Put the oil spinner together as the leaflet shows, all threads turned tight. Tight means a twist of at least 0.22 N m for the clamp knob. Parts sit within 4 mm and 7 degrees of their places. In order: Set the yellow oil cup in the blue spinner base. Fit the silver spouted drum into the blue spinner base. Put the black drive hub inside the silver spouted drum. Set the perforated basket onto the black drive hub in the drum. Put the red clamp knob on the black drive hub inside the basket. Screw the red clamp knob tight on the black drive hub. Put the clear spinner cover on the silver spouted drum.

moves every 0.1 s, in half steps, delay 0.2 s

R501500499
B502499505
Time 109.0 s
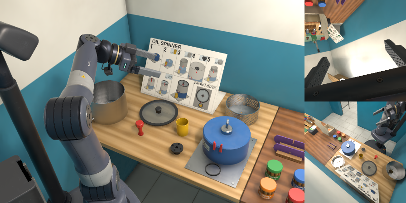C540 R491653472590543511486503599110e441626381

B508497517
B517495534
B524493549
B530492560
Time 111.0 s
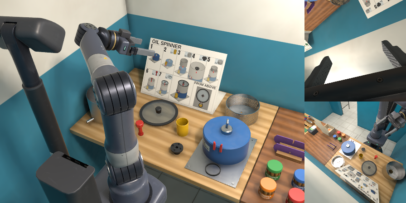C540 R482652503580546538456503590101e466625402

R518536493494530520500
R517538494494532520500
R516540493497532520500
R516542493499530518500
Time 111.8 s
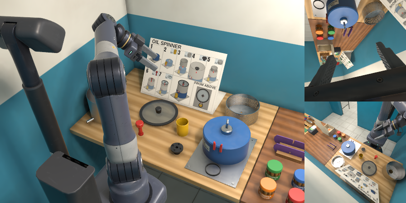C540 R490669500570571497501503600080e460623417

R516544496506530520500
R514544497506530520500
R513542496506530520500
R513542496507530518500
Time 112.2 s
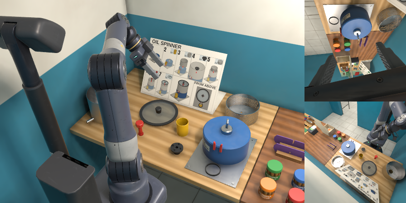C540 R492678499557581484524502597080e459623424

R513544496508530517500
R513544499508530517500
R513542499510528518500
R513542499511530517500
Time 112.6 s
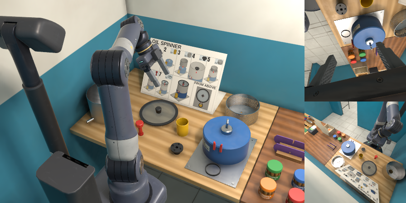C540 R495688499541589477545502589080e460624428

R514544500513530516500
R513542501513530516500
R513542501514530514500
R513542501516530513500
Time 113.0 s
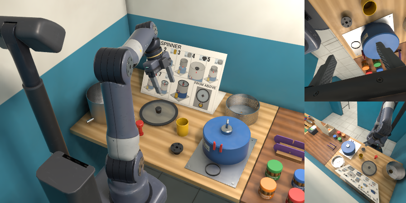C540 R498698499524595478564502577080e462624432

R514542500516530513500
R514542500516530513500
R514540503517528511500
R516542504518530510500
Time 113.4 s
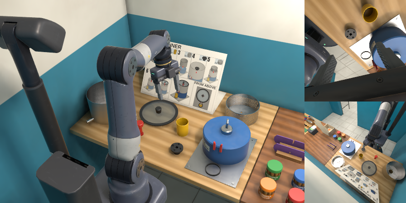C540 R501707500510598485580502561080e465624433

R516542504518530507500
R516542504518530507500
R516542504518530507500
R516544504520530506500
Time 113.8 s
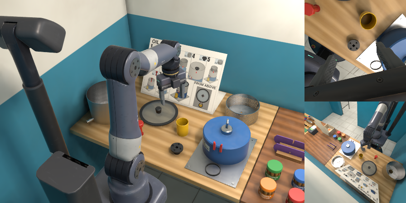C540 R504716501500600497591501541080e467625434

R517544506520530503500
R517544506520530503500
R518546507520528503500
R518550507521528501500
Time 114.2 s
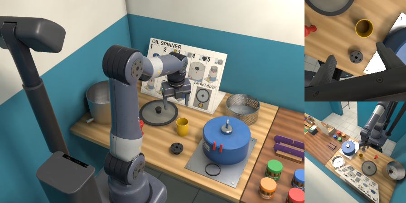C540 R507726502497599511598500519080e469625434

R518552507520528500500
R516548507514524500500
R511540508510516499500
R506524506
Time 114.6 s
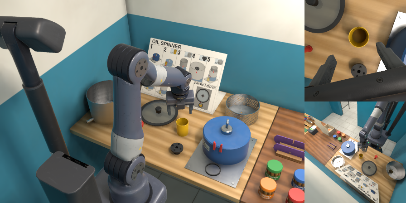C540 R511737504500597526600500498080e472626436

hold
hold
hold
hold
R503520506
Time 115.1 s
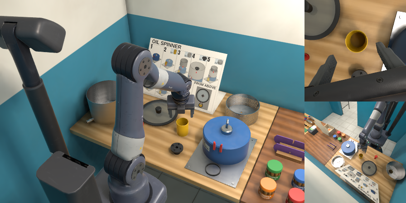C540 R512741505502596529600500493080e474627439

R504544513501500501500
R504558518
R504558518
R503554517
R501548513
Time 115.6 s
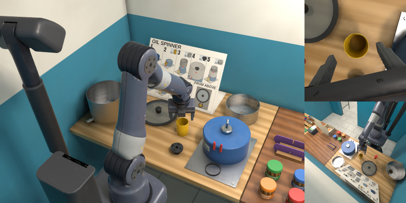C540 R513749508501596529600501493080e479629446

R500542511
R501534510
R500520506
hold
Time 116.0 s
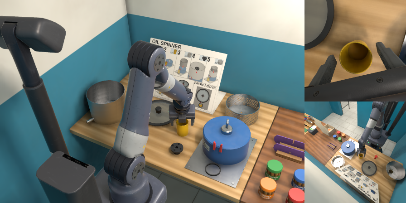C540 R514760511502596529600500493080e485634455

hold
hold
hold
hold
hold
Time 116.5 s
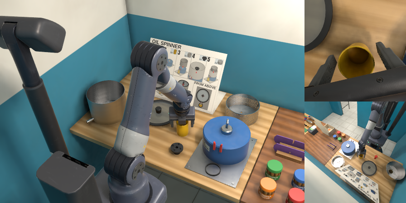C540 R514763512502596529600500493080e486636457

R500498497
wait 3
R500498500500500500460
R500498500500500500460
R500500497500500500460
R500500497500500500460
R501500499500500500460
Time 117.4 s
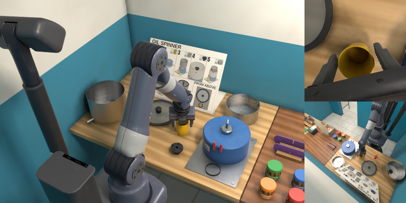C540 R514762512502596529600500493067e486636457

R500498500501500499460
R499498499501500499490
R499500499500500500490
R500484494500502500490
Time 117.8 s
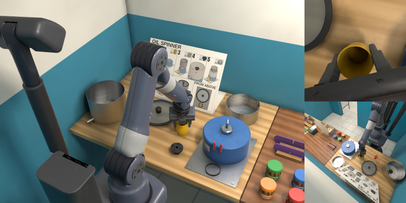C540 R514762512502596530600500493055e486636457

R501456487
R506434469500504500500
R510424448500510500500
R514426429500516500500
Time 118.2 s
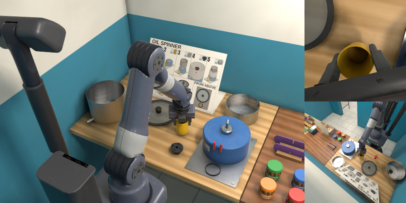C540 R514758511503596530600500492055e484633453

R518432417499522501500
R523442410499524501500
R524448408499524499500
R526452407499526499500
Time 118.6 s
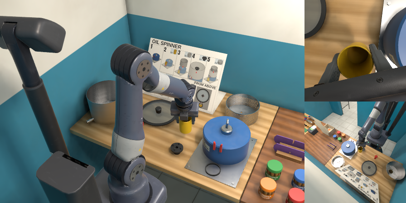C540 R517741494506595529598500479055e474626436

R528456404499528501500
R530464402499528501500
R531470401497530500500
R534484401499532499500
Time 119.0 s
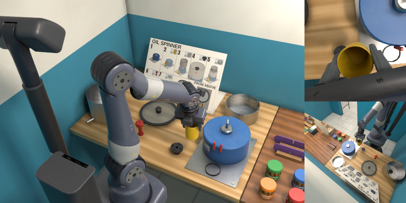C540 R523731474511596528592501461055e463623422

R541506402499532499500
R544536419497528500500
R544568445499522501500
R538590470499516501500
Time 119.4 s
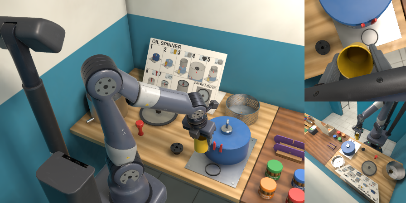C540 R531730454517595524581500441055e456623418

R533598493499510499500
R525592509
R517570514
R510544513500500500500
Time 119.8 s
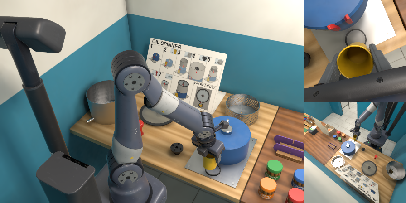C540 R538748449519596521574500433055e474624423

R503518506
R500504500
hold
R500500500
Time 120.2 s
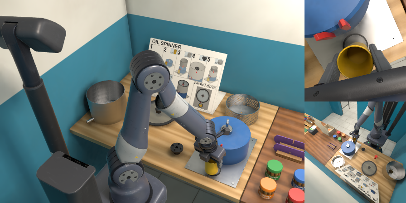C540 R540756451519596521574500433055e487628427

hold
hold
R500500503
hold
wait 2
